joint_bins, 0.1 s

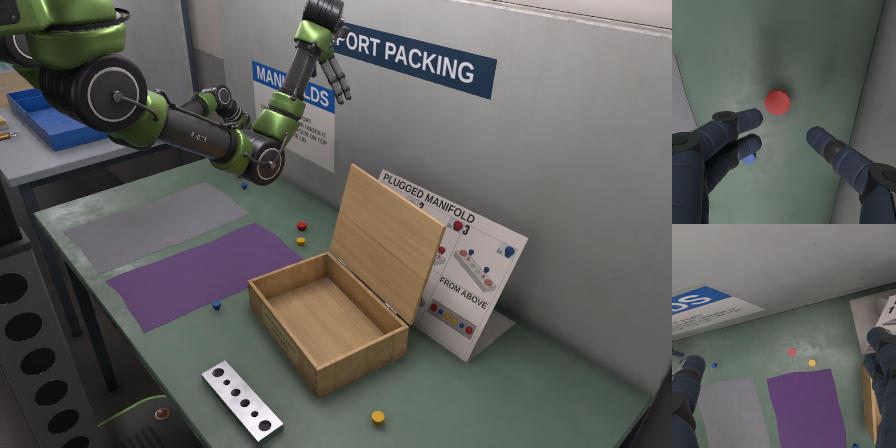R joints -8 48 99 42 -104 127, 696 -58 455, 36 9 -93, -15 -98 -16, 126, tips 0 -75 146, 12 74 147, -12 74 147. L joints 20 34 60 17 -57 153, 705 414 85, 0 0 -100, 100 -5 0, 35, tips 0 27 145, 12 -25 147, -12 -25 147. Torso joints 693. Base. Camera -162 -1053 871, 56 63 -54, 75 -66 1

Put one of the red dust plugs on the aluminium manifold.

128 128 128 128 128 128 255 128 128 128 128 128 128 128 128 128 128 129 127 128 128 129 72 128 128 128 128 128 128 128 128 128 128 128 128 128
